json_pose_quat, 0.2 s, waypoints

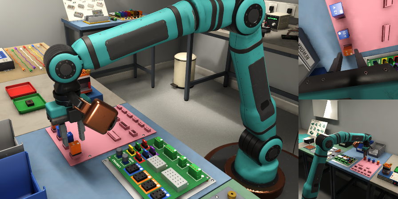R 817 63 60, 0 0 -100, -97 -26 0, 37. Camera 838 751 512, -30 -84 -45, -94 34 0
{"arm": {"position": [0.817, 0.063, 0.060], "rotation": [0.001, 0.794, -0.608, 0.001], "gripper": 0.037}}

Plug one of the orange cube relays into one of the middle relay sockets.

{"arm": {"position": [0.817, 0.064, 0.047]}}
